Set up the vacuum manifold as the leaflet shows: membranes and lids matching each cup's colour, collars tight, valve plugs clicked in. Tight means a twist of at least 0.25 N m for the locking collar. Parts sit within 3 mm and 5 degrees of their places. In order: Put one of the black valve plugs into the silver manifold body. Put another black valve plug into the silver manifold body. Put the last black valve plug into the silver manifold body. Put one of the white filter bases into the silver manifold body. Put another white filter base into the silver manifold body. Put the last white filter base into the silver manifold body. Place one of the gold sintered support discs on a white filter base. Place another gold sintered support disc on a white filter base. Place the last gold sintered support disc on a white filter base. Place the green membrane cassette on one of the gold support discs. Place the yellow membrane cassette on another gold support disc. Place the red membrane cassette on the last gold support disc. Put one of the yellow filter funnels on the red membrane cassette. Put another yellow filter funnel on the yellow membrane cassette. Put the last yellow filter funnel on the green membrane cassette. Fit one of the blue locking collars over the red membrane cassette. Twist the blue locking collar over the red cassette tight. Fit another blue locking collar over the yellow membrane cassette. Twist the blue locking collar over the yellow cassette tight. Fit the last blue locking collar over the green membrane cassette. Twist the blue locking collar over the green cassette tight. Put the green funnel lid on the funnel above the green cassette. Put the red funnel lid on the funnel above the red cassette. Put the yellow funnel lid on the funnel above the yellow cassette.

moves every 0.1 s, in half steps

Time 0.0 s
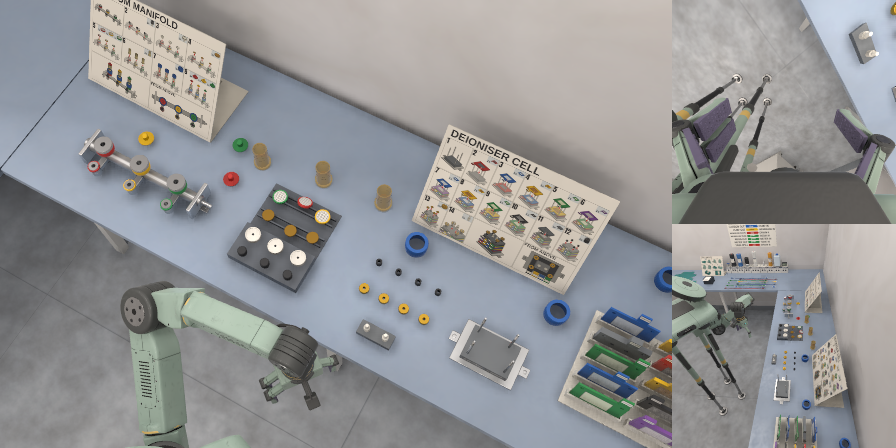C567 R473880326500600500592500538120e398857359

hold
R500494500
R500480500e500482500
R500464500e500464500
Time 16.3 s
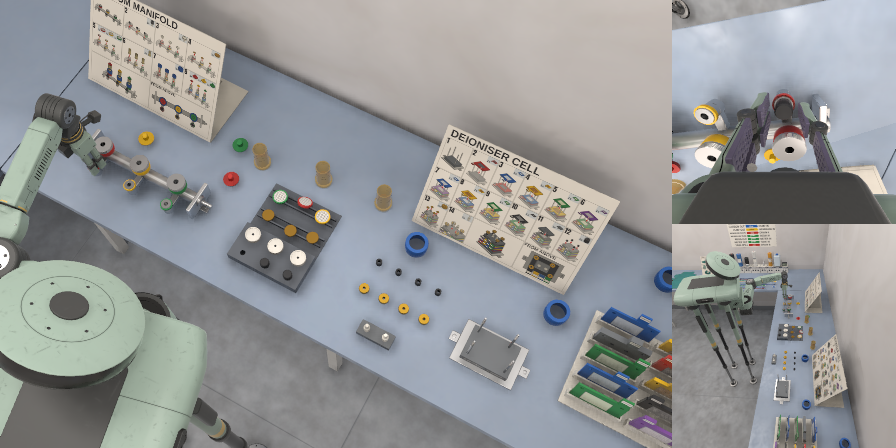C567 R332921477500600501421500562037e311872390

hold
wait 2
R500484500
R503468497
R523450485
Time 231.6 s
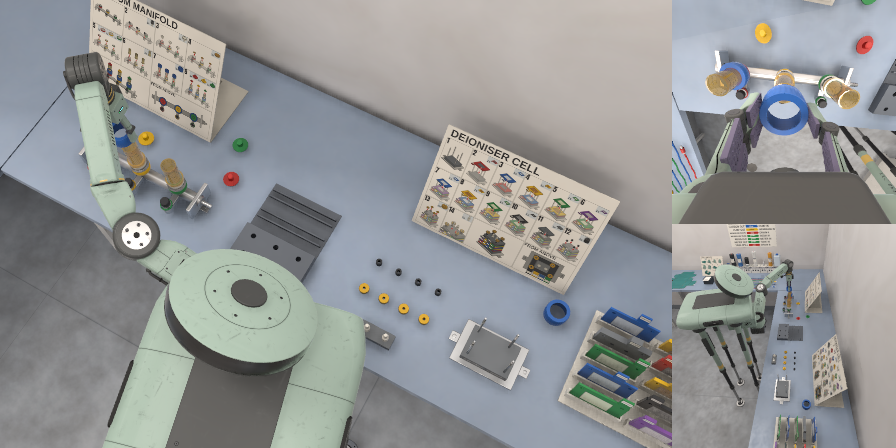C567 R364880475500600500592500461055e389851395

R504546501
R502542501
R502526501
R500512500
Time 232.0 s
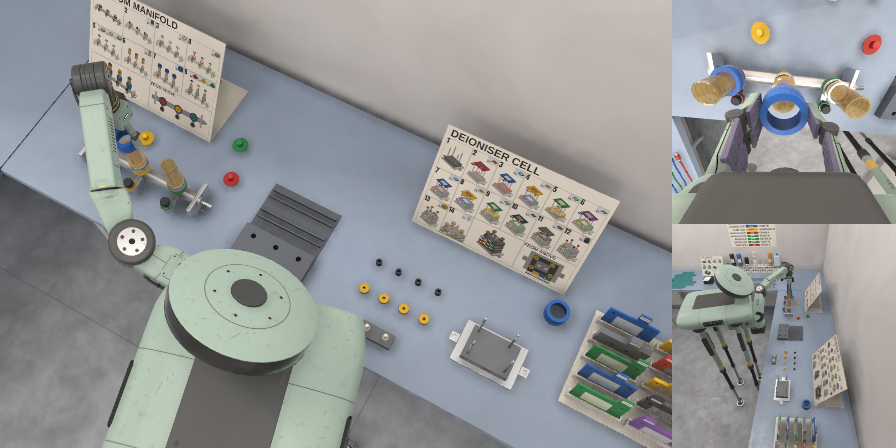C567 R364888475500600500592500460055e386855392

hold
R500500500
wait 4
R500506500
R500514500
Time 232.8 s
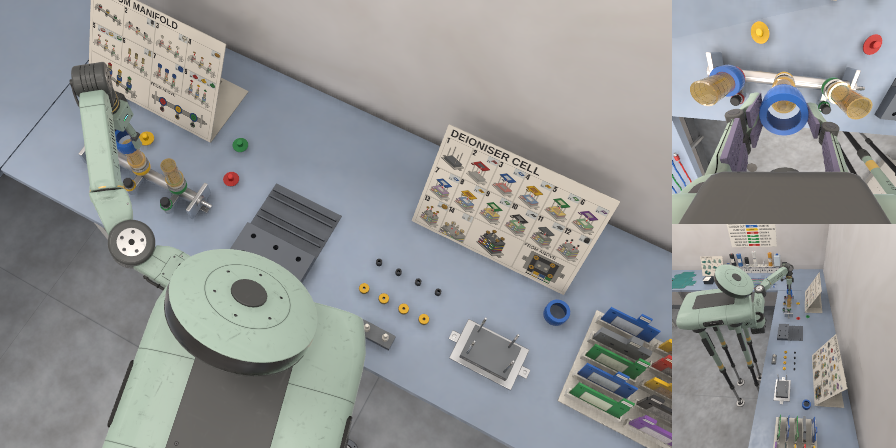C567 R364888475500600500592500460055e386855392

R500530500
R500540500
R500548500
R498548499
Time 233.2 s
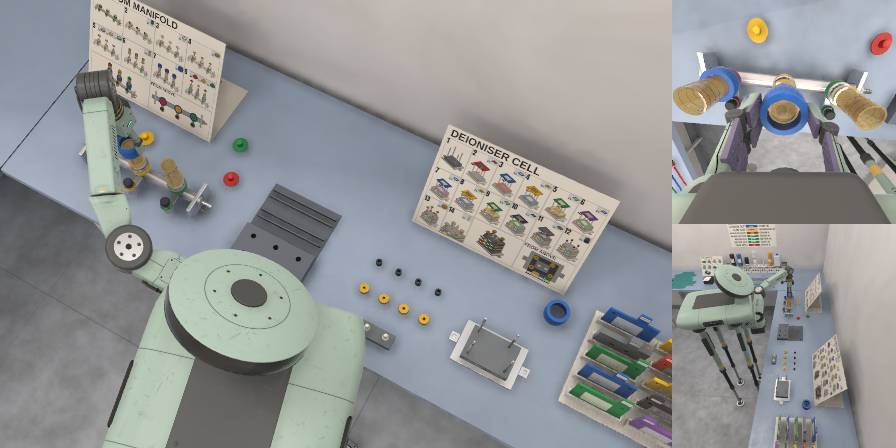C567 R364896475500600500592500460055e384859390

R500548500
R500546500
R500542500
R500536500
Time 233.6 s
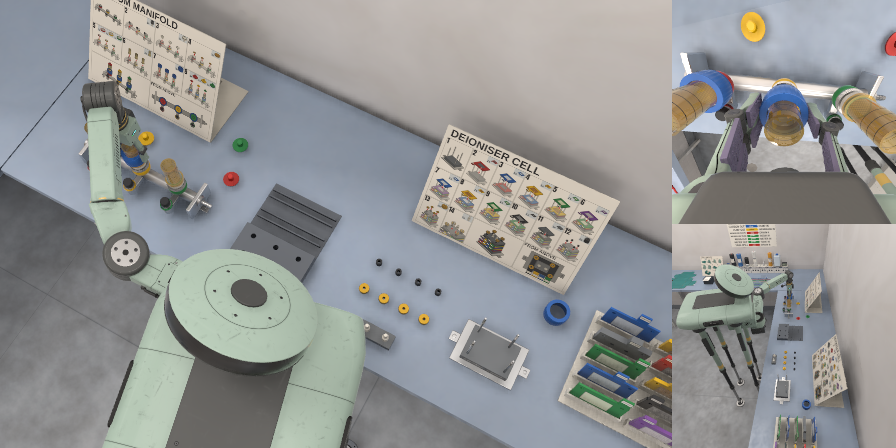C567 R364906475500600500592500460055e381864388

R500530500
R501526498
R500520500
R500516500
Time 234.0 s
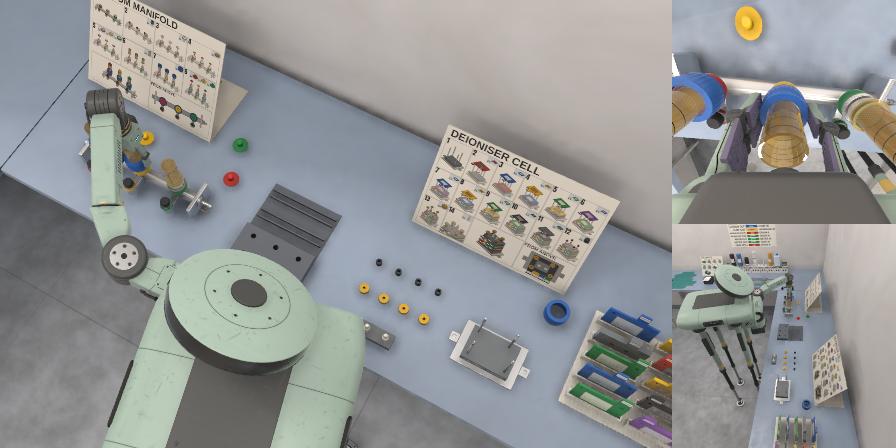C567 R364912475500600500592500460055e380866387

R500512500
R500506500
hold
hold
hold
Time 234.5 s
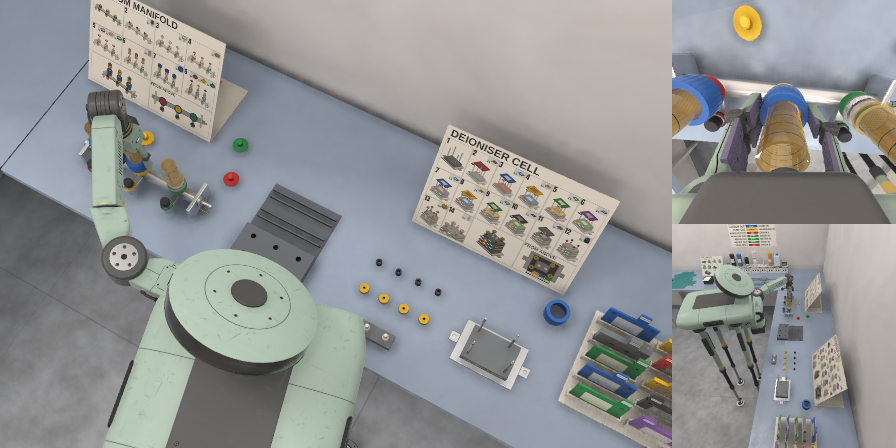C567 R364913475500600500592500460055e380867387

R500504500500526500500
R500504500500554500500
R500504500500580500500
R500502500500598500500
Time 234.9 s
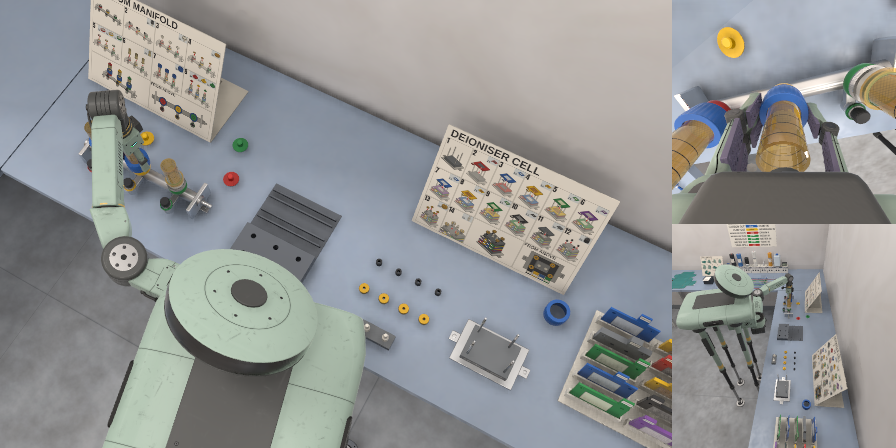C567 R364913475500600500566500425055e380867387

R500502500500606500500
R500502500500606500500
R500502500500608500500
R500502500500606500500
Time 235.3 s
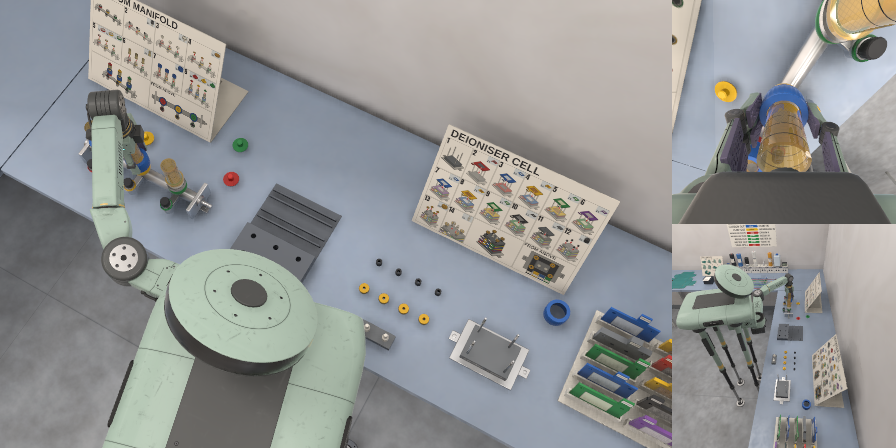C567 R364913475500600500493500400055e380868387

R500502500500606500500
R500502500500604500500
R501502498500606500500
R501502498500608500500
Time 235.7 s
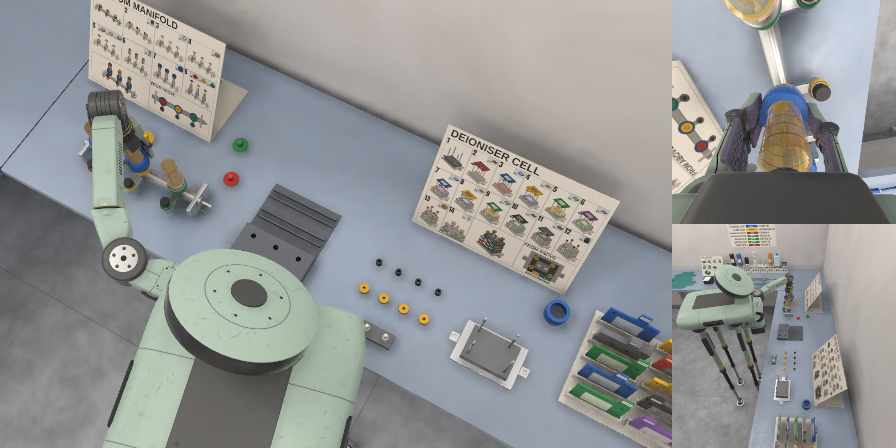C567 R364913475500600500425500434055e380869388

R499502497500606500500
R499502497500606500500
R499502497500606500500
R499502497500606500500e497512501
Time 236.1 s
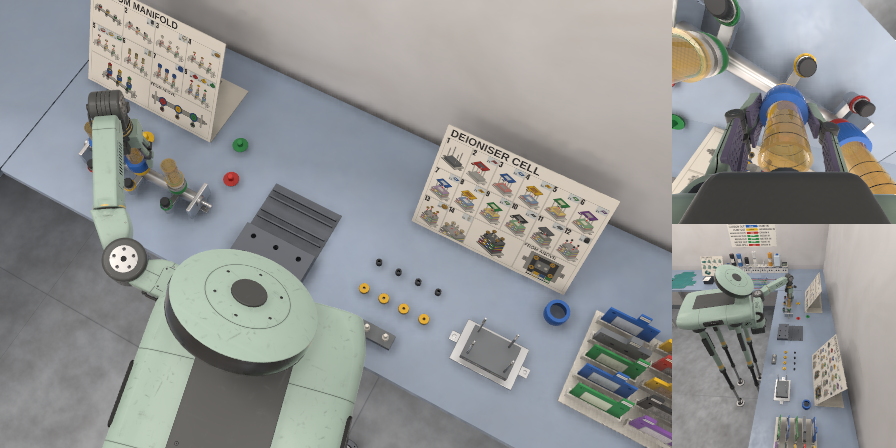C567 R364913475500600500400500507055e380870388

R499502497500608500500
R499502497500604500500
R499502497500606500500
R499502497500606500500
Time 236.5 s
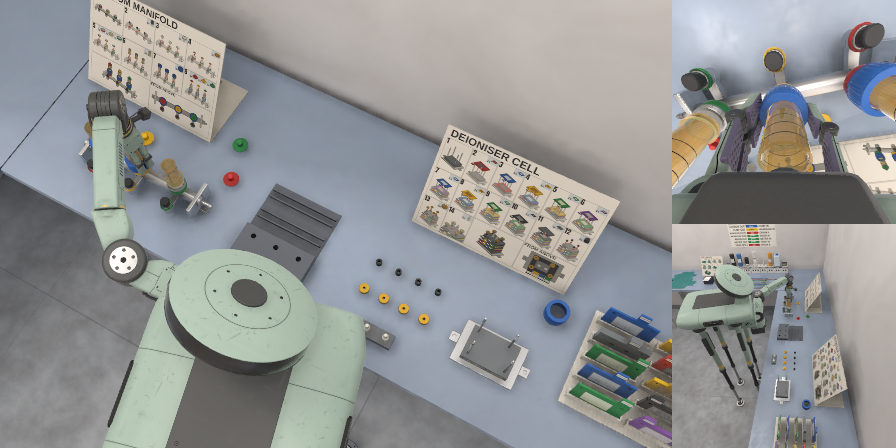C567 R364913475500600500434500575055e379872388

R498500499500606500500
R498500499500606500500
R496500499500606500500
R496500499500606500500
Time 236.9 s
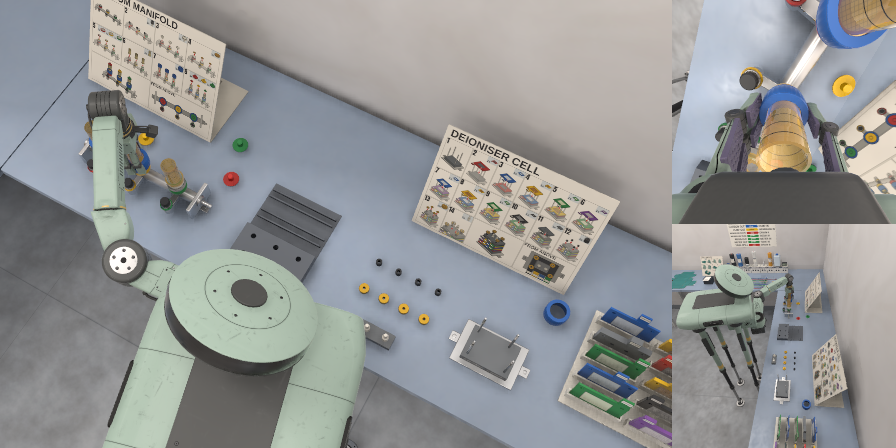C567 R364913475500600500505500600055e379872388

R498500499500606500500
R498500499500606500500
R498500499500606500500
R498500499500602500500
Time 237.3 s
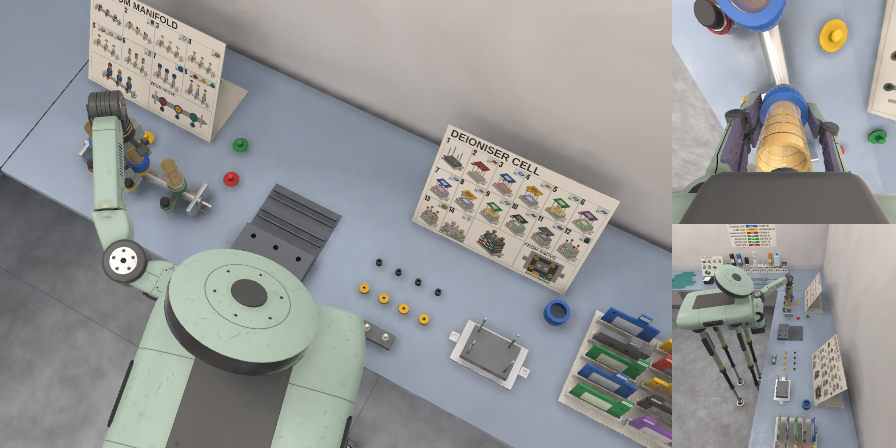C567 R364914475500600500575500567055e379872388

R498500499500588500500
R498500499500568500511
R498500499500538500500
R497500501500510500500
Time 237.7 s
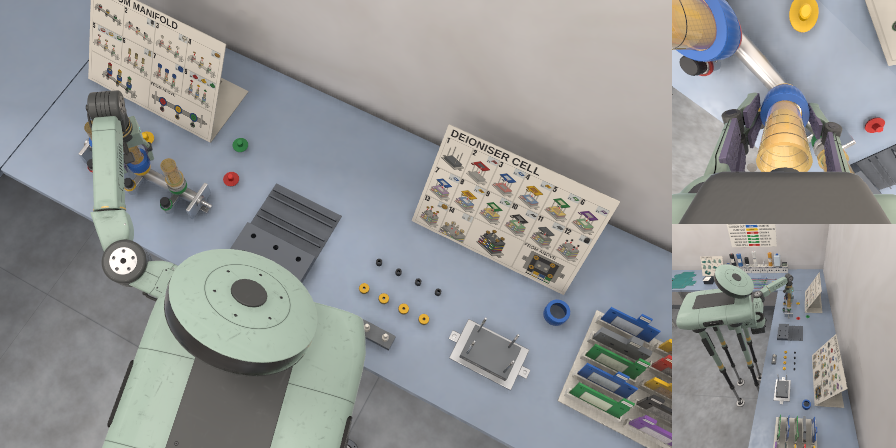C567 R364914475500600500595500532063e379873388

R499500502500494500500
R502500501500484500500
R502500501500466500500
R500500500500444500500e501484496
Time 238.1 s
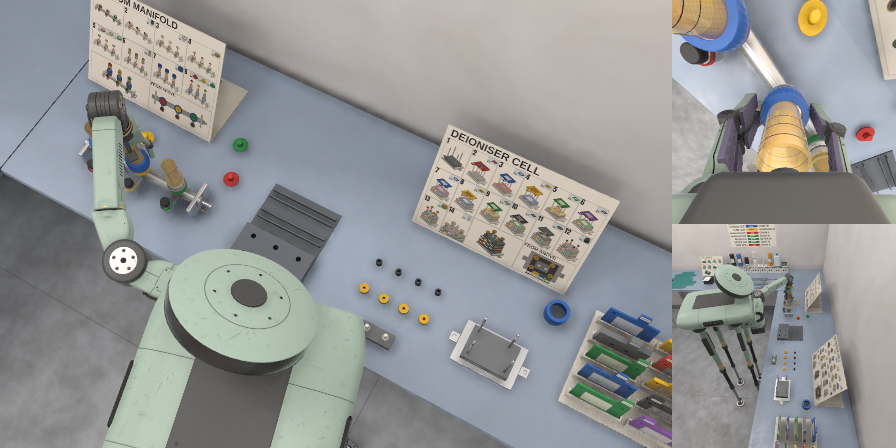C567 R364914475500600500587500549066e379873388

R500500500500418500500
R499498497500402500500
R500500500500396500500
R500500500500390500500
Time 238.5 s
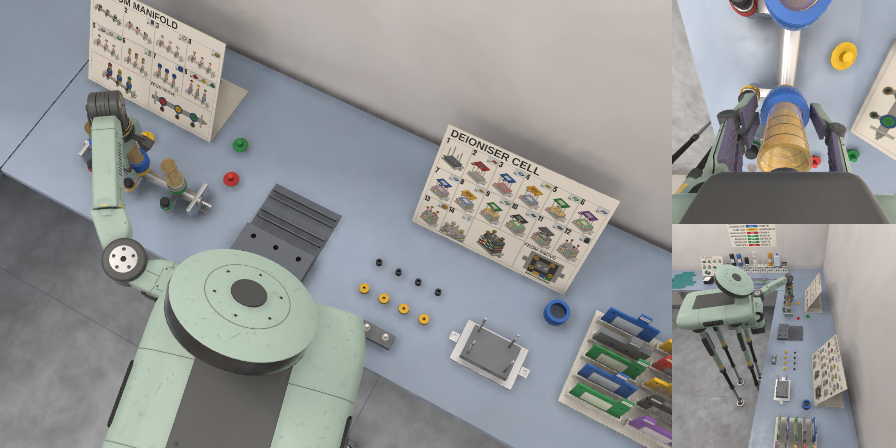C567 R364914475500600500533500595066e380870388

R502500501500392500500
R500500500500394500500
R500500500500394500500
R500500500500392500500
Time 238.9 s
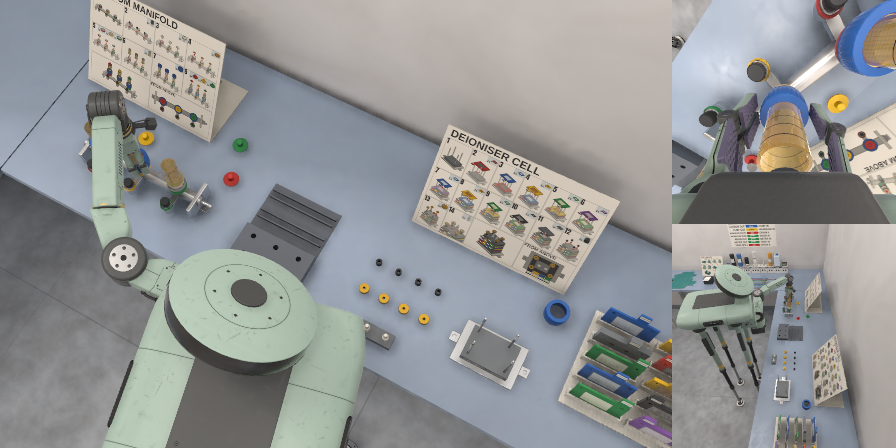C567 R364914475500600500456500590066e380869387

R500500500500392500500
R500500500500394500500
R500500500500394500500
R498500499500394500500
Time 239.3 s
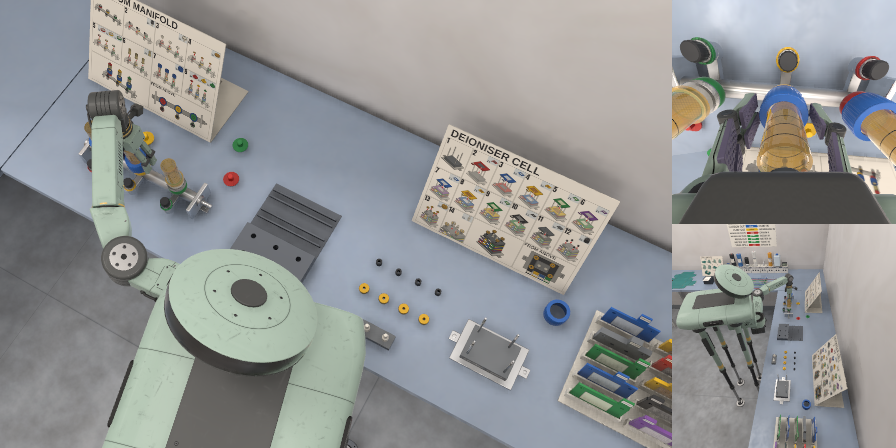C567 R364914475500600500405500532066e380867387

R498500499500390500500
R500498500500392500500
R502498501500394500500
R500500500500394500500
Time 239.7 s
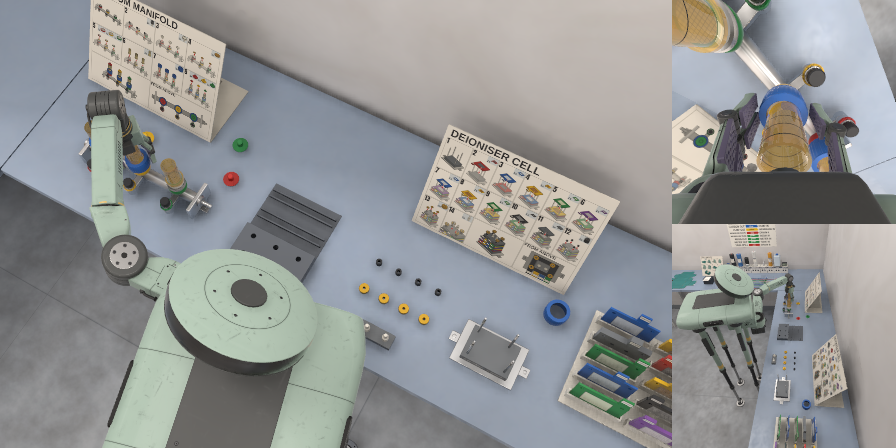C567 R364913475500600500411500455066e380865387

R500502500500392500500
R500500500500394500500
R500500500500410500500
R500500500500432500500
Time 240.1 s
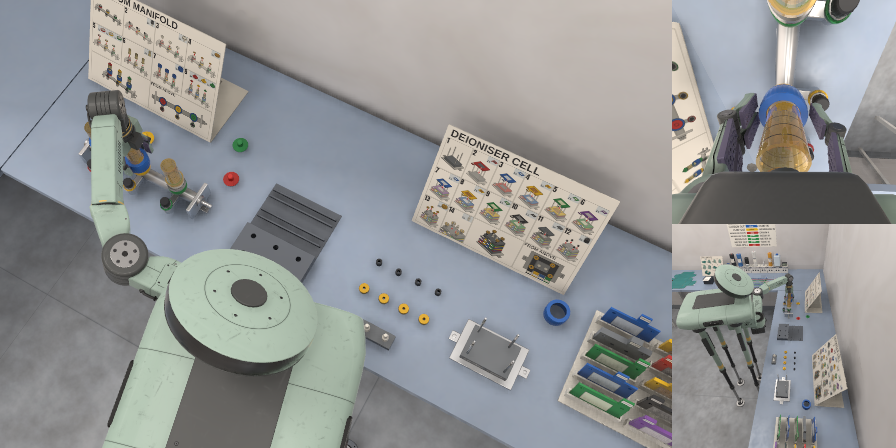C567 R364914475500600500462500407066e381863387

R500500500500460500500
hold
hold
hold
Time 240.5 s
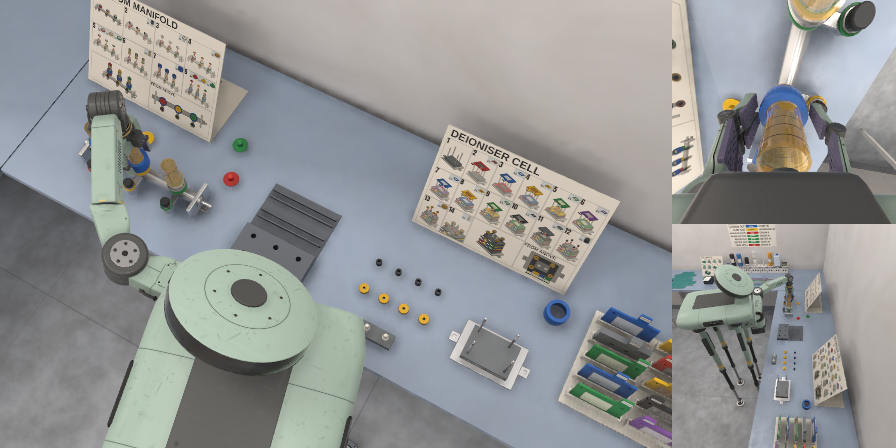C567 R364914475500600500473500404066e381863387

R500500500500504500481
R500500500500506500500
R500500500500508500500
R500500500500514500500
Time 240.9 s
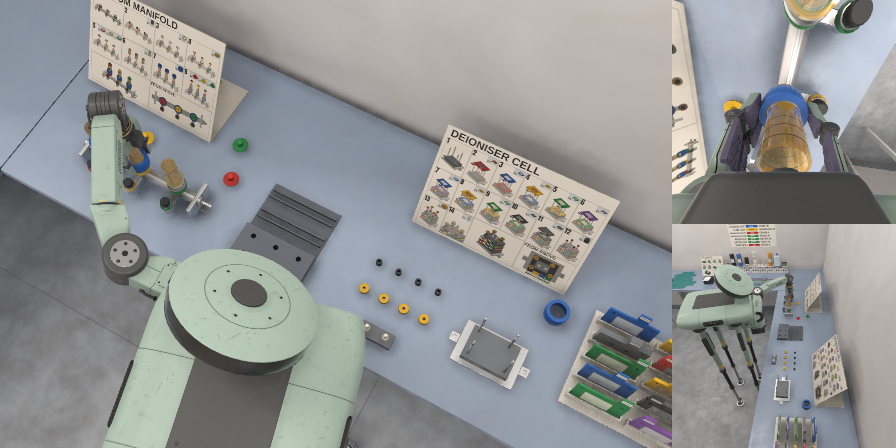C567 R364914475500600500468500405056e381863387

R500500500500534500500
R500500500500556500500
R500500500500580500500
R500500500500598500500
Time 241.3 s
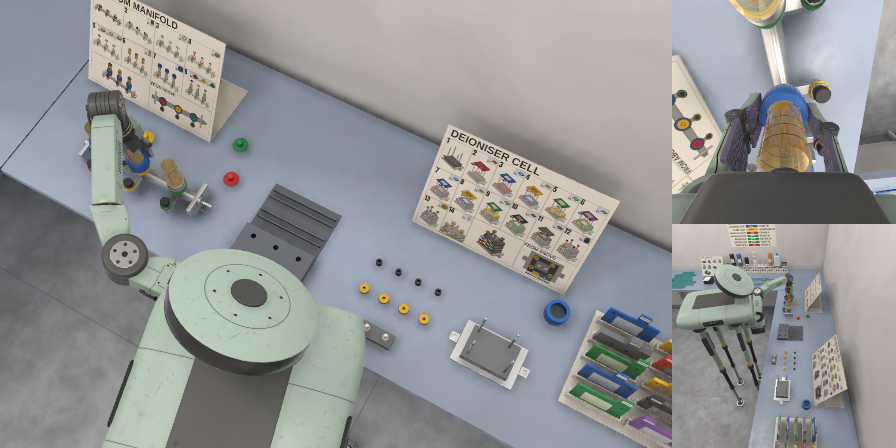C567 R364914475500600500429500430055e381864387

R501500498500604500500
R501500498500608500500
R501500498500608500500
R499500497500606500500
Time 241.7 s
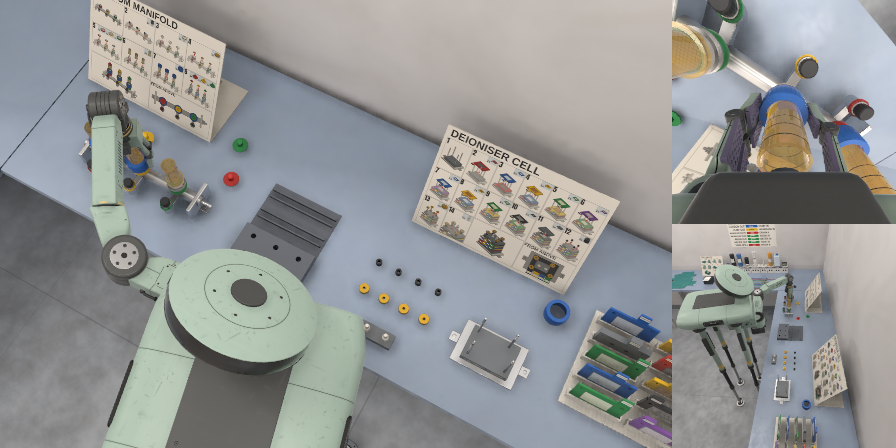C567 R364914475500600500400500502055e380866387

R499500497500606500500
R499500497500606500500
R499498497500606500500
R499498497500606500500
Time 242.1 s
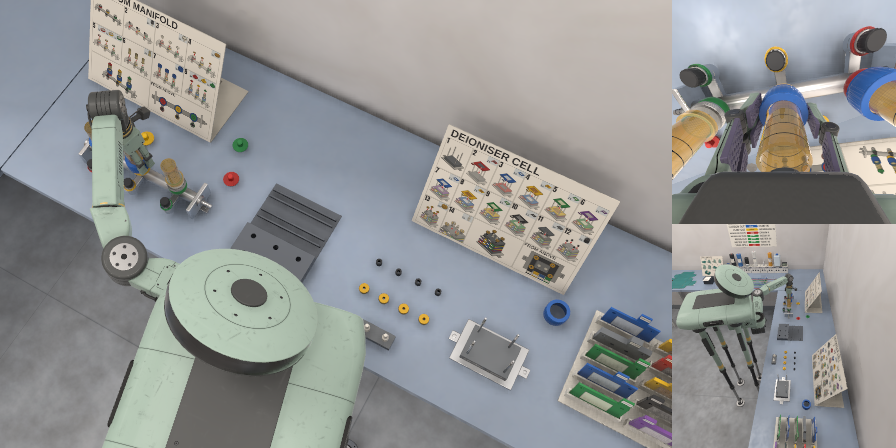C567 R364914475500600500430500571055e380867387

R499498497500606500500
R499498497500608500500
R499498497500608500500
R498498499500608500500
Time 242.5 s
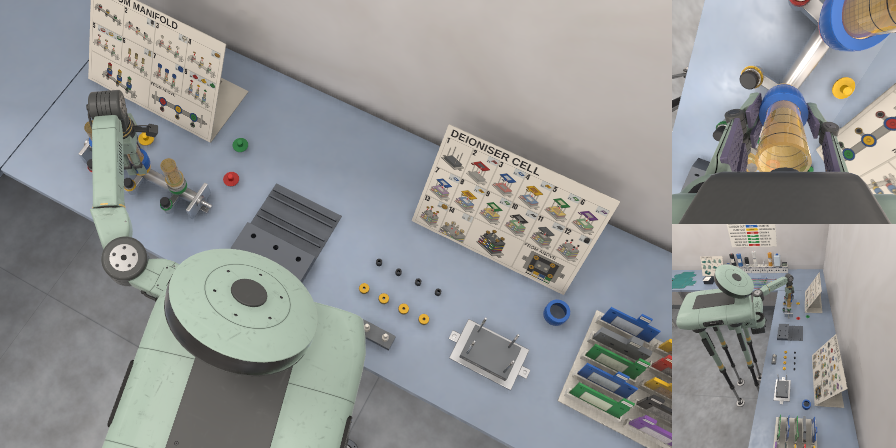C567 R364914475500600500501500600055e380869388

R496498499500606500500
R496498499500608500500
R496498499500604500500
R498498499502604501500
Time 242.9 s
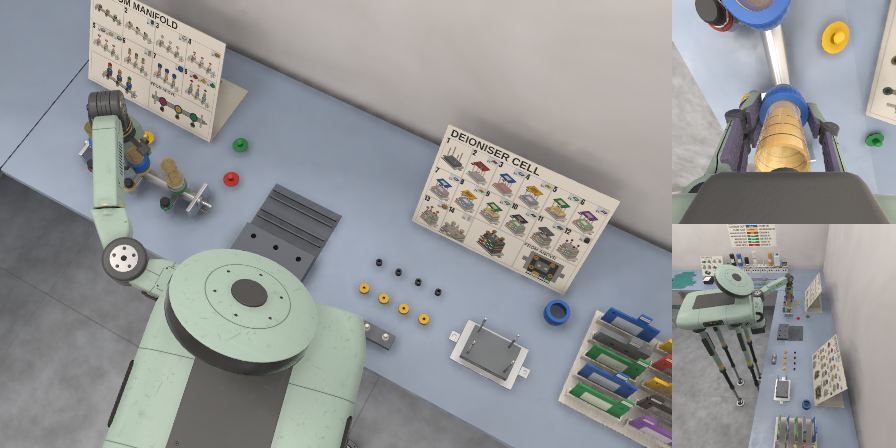C567 R364914475500600500572500570055e380870388

R498498499502590501500
R498498499500568500511
R498498499500538500500
R498498499502508501500
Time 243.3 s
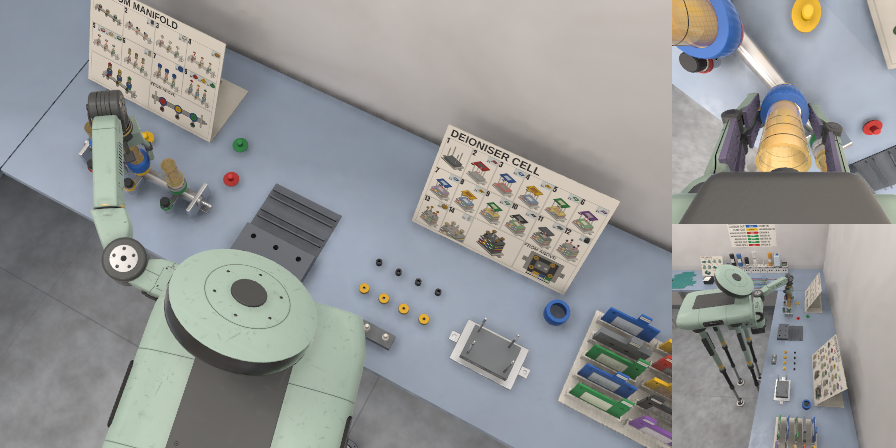C567 R364914475500600499594500535064e380870388

R500500500502494501500
R500500500500484500500
R500500500500466500500
R499500502500444500500
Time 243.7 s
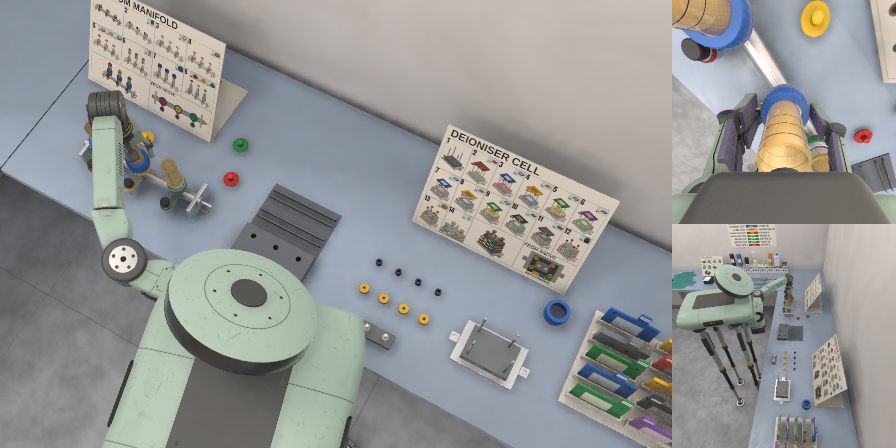C567 R364914475500600500585500552066e379870387

R500500500500418500500
R500500500500400500500
R500500500500392500500
R500500500500390500500
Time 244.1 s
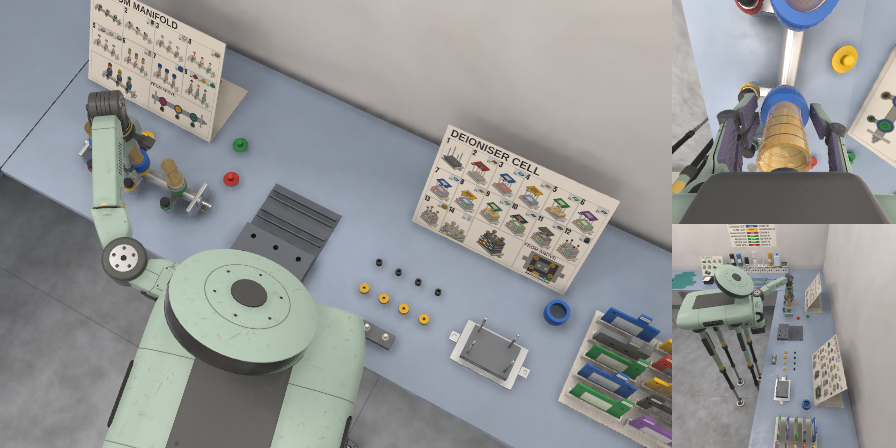C567 R364914475500600500530500596066e380869388

R500500500500392500500
R500500500500388500500
R500500500502392501500
R500500500502392501500
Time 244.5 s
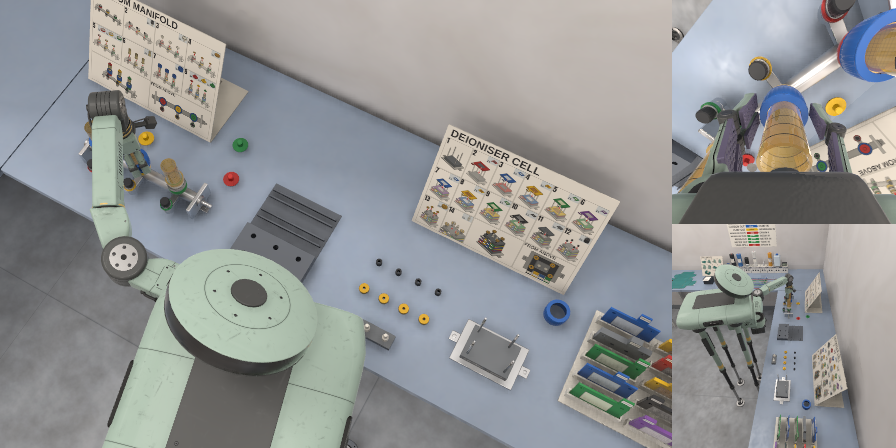C567 R364914475500600500450500587066e380867387

R500498500500392500500
R500498500500392500500
R500500500500390500500e500500500
R500500500500390500500
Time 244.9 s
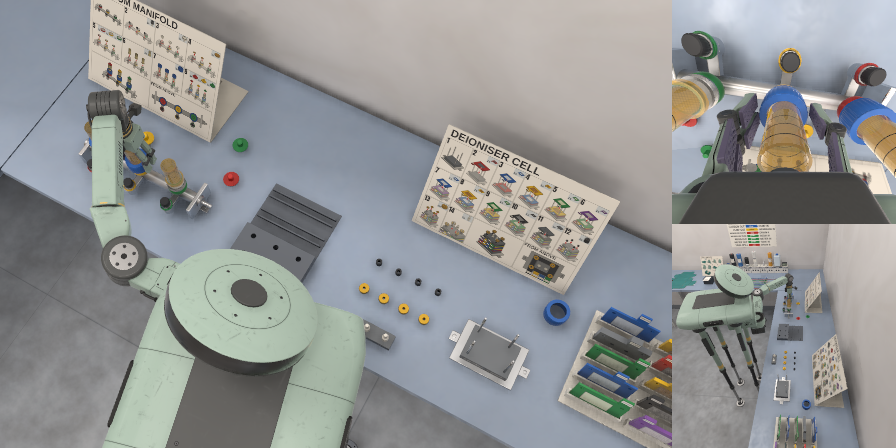C567 R364914475500600500403500526066e380866387

R500502500501390498500
R500500500500388500500
R500500500500390500500
R500500500500392500500
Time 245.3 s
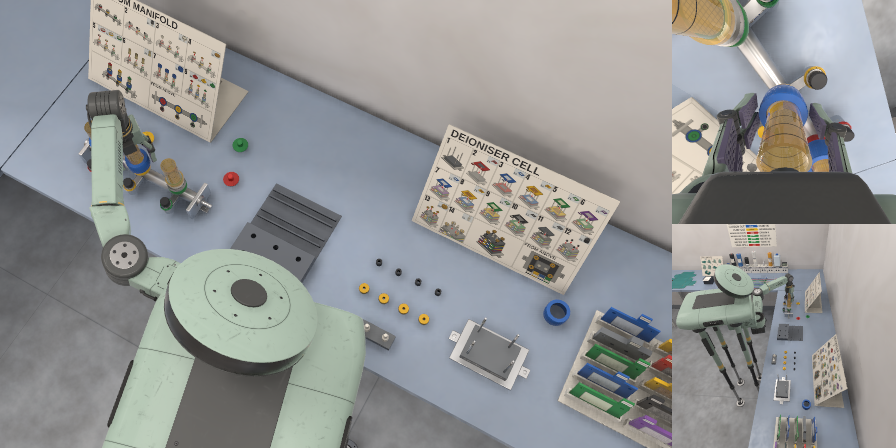C567 R364914475500600500415500447066e380865387

R500500500500392500500
R500498500500396500500
R500500500500406500500
R500500500500428500500
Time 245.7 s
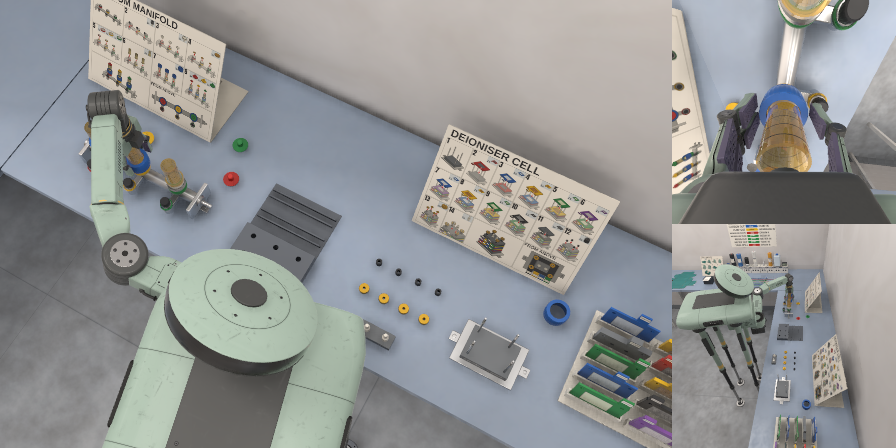C567 R364914475500600500471500404066e381863387

R500500500500460500500
hold
hold
hold
R500500500500502500481
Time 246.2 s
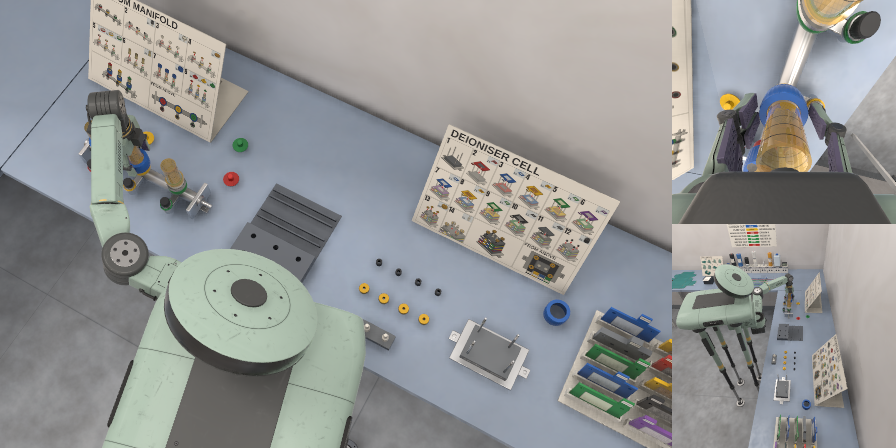C567 R364914475500600500482500402066e381862387

R500500500500506500500
R500500500500510500500
R500500500500514500500
R501500498500532500500
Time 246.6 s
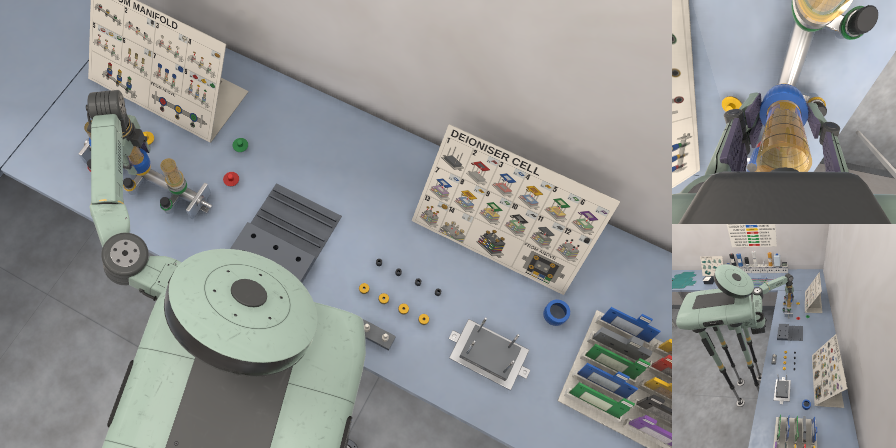C567 R364914475500600500475500403056e381862387

R500500500500554500500
R500500500500576500500
R500500500500592500500
R501500498500598500500
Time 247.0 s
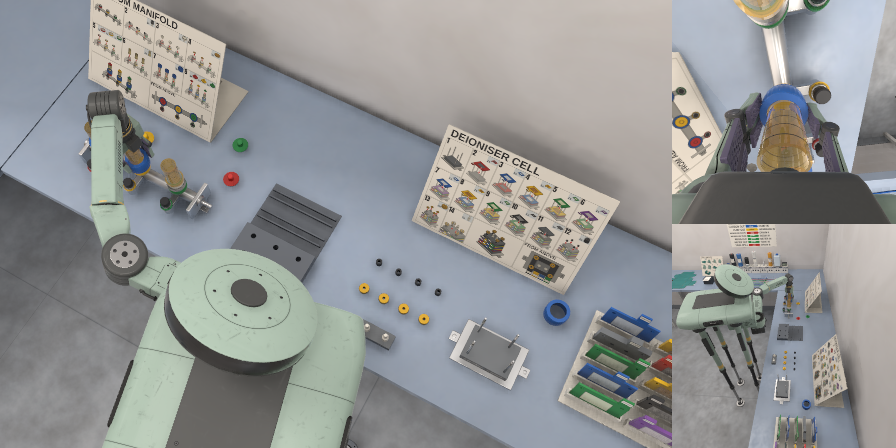C567 R364914475500600500430500428055e381864387

R501500498500600500500
R499500497500602500500
R499500497500602500500
R499500497500600500500
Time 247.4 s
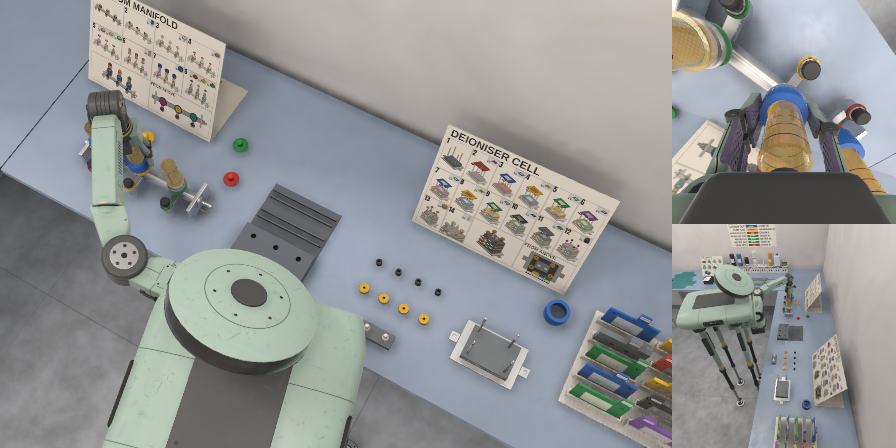C567 R364914475500600500400500494055e380866387

R499500497500602500500
R499500497500600500500
R499500497500600500500
R499498497500602500500
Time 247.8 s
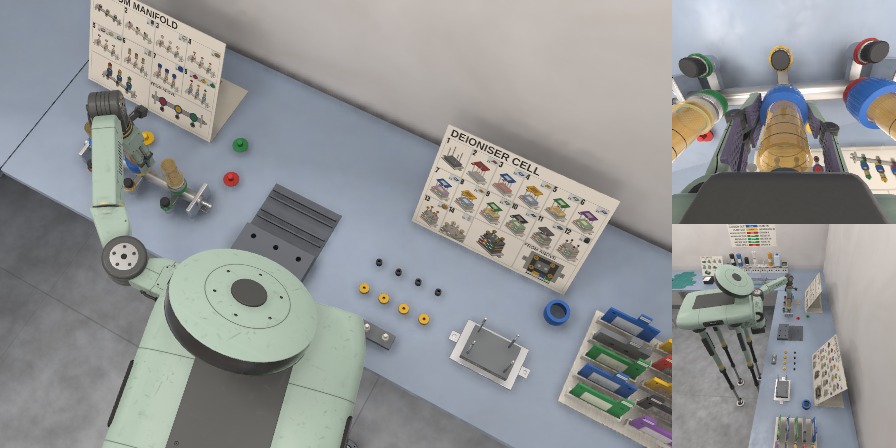C567 R364914475500600500423500563055e380867387

R499498497500600500500
R499498497500586500500
R498498499500568500500
R498498499500560500500
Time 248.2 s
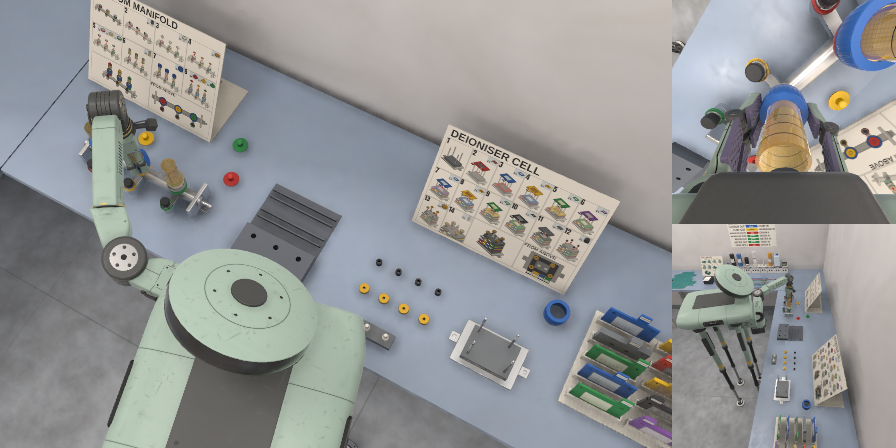C567 R364914475500600500475500597055e380868388

R496498499500556500500
R496498499502554501500
R498498499502554501500
R498498499502554501500
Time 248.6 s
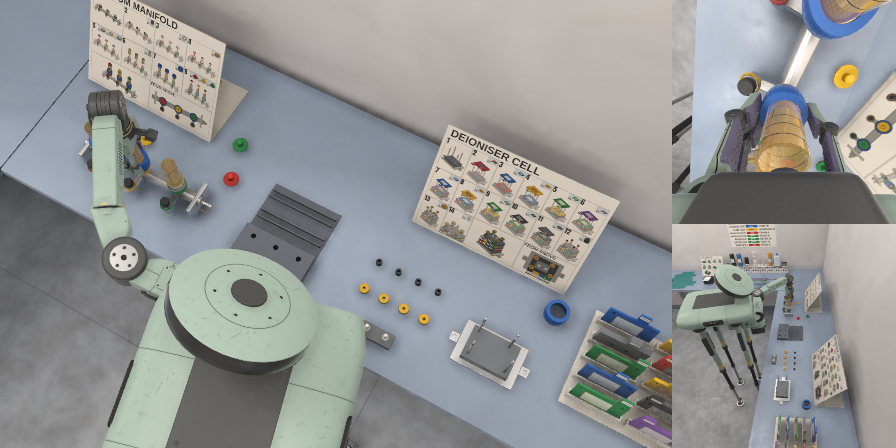C567 R364914475500600500516500599055e380869388

R498498499502554501500
R496498499502556501500
R496498499502556501500
R498498499502554501500
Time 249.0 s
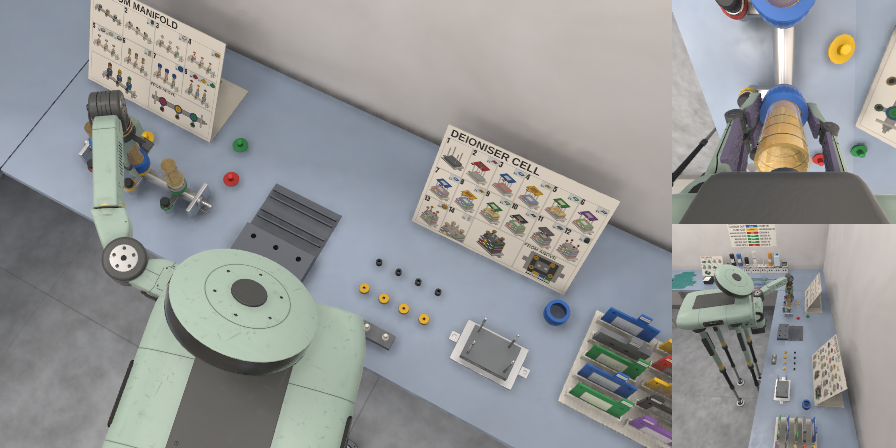C567 R364914475500600500555500584055e380869388

R498498499502552501500
R498498499500554500500
R498498499500558500500
R500500500500494500500
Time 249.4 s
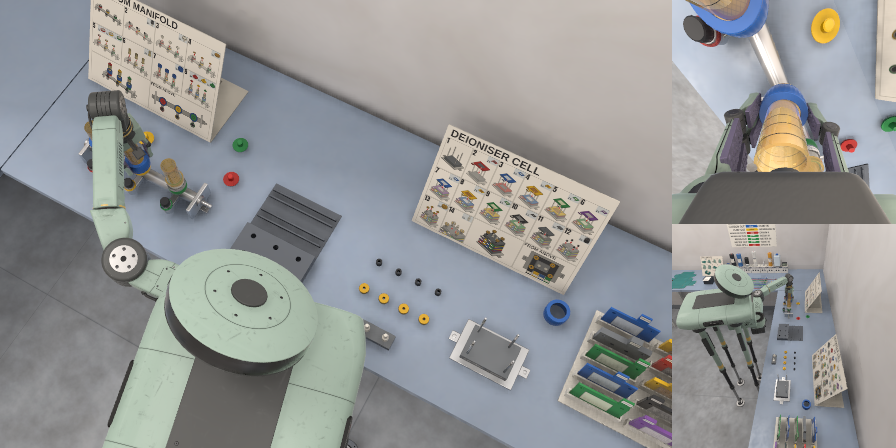C567 R364914475500600500582500558056e379870387

hold
hold
hold
hold
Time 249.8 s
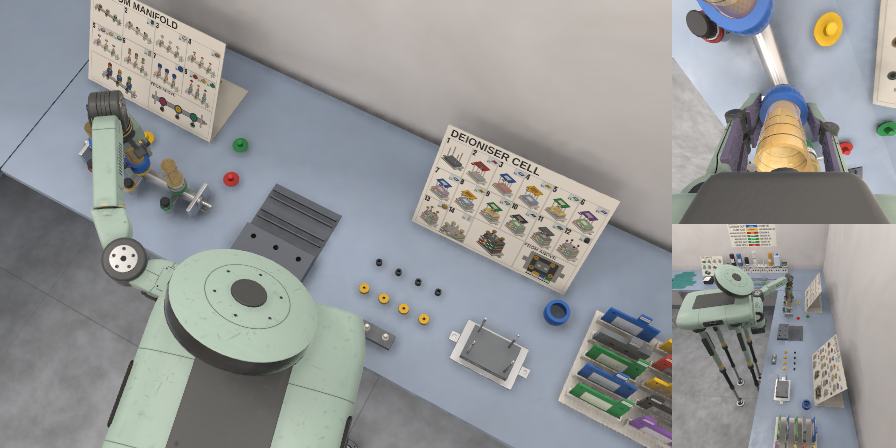C567 R364914475500600500575500566055e380870388

R500500500500494500516
hold
hold
hold
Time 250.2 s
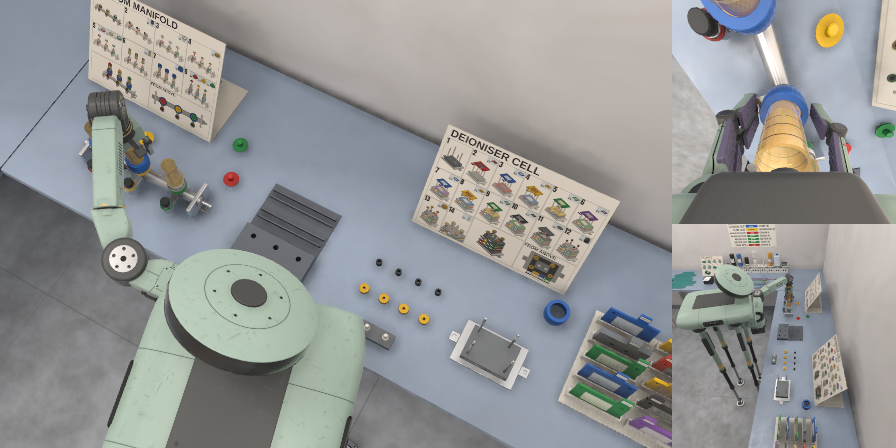C567 R364914475500600500573500568071e380870388

hold
hold
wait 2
R500486500
R500468500
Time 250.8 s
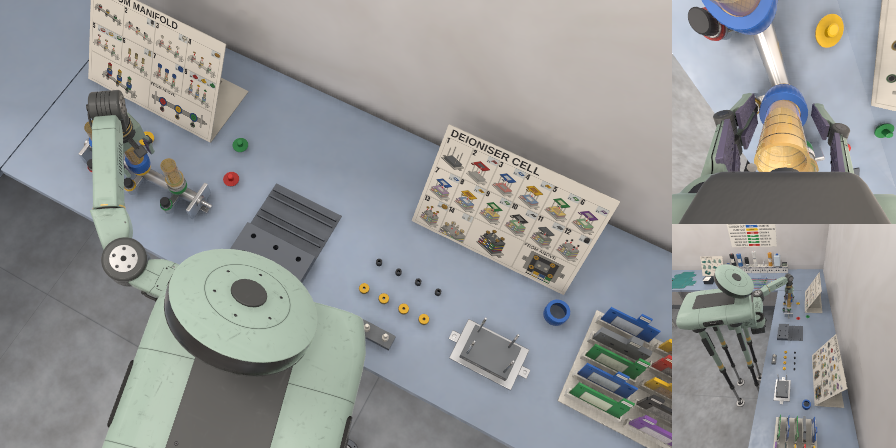C567 R364913475500600500573500568071e380869388

R500440500
R500420500
R507402498500498500500
R520402493500496500500
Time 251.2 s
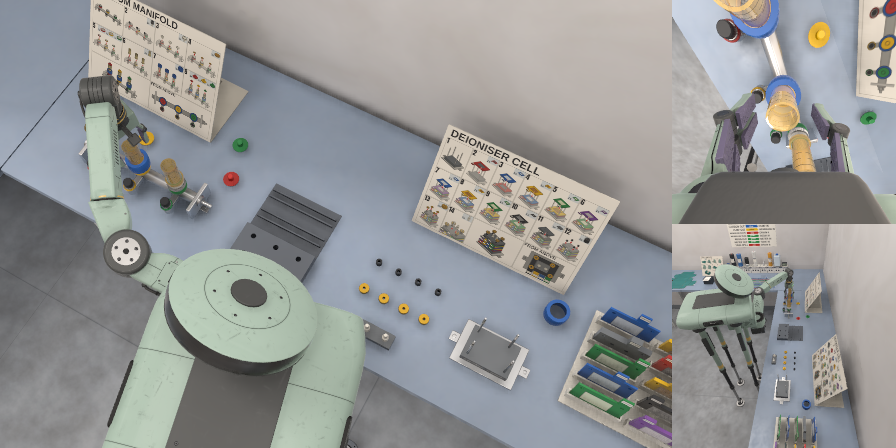C567 R365897475501600500573500569071e383861390

R551426479499486502500
R583452468499478502500
R599474461500474500500
R606484460499472497500
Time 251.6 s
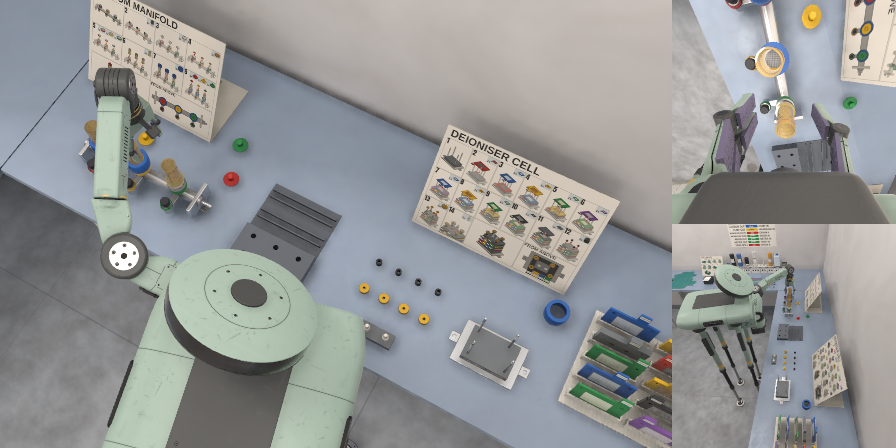C567 R380885469499600500563500578071e383854384

R607490458499470497500
R604494459499472497500
R607496458499472497500
R607498458499472497500
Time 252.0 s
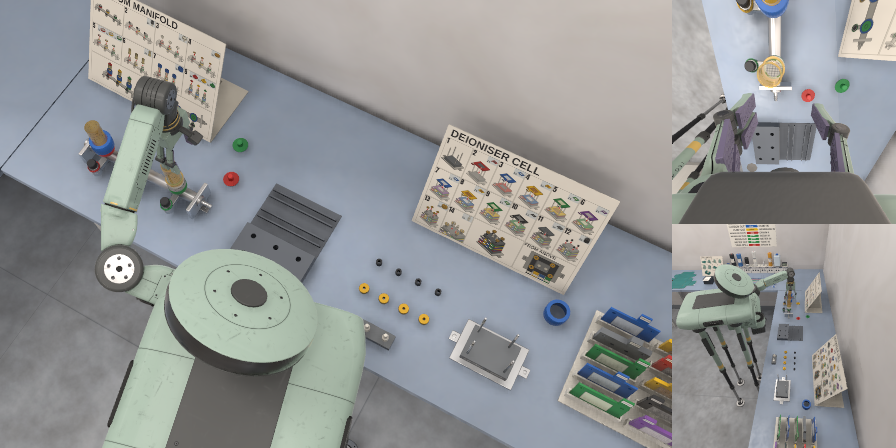C567 R402883460499600500545500589071e382851377

R608498458499470497500e503488493
R606500460499472497500e502498505
R608502458499472497500e504500512
R608504458499472497500e505500519
